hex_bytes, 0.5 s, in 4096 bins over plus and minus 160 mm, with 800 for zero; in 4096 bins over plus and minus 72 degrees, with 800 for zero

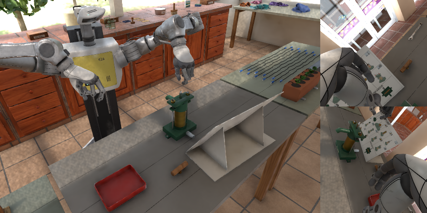R -292 463 749, 0 100 0, 99 0 -12, 41, tips 14 22 135, 26 80 135, 7 80 135, -11 43 71. L 79 442 822, 0 100 0, -40 0 92, 14, tips 16 -29 122, 18 -72 124, 7 -47 80, -11 -43 71. Base. Camera 765, -2 57 82, 100 3 0

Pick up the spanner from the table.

7F57E17FF7FC8018009988008008008008008008008008008008008008218067F4800800800DE18008008008008008008008008008008008009AD2B46C0
